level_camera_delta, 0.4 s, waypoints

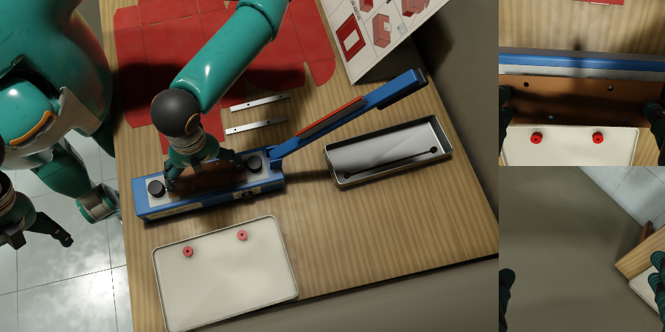R -360 546 50, -23 88 -42, 52 48 71, 126, tips 0 -75 146, 12 74 147, -12 74 147. L -123 722 252, 3 100 -5, 97 -2 25, 126, tips 0 69 147, 12 -75 145, -12 -76 146. Base. Camera 829, -4 94 34, 100 5 0

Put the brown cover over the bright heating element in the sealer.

R500500500 L501495486505500503500t500520491i500482491m500486492 B500500500
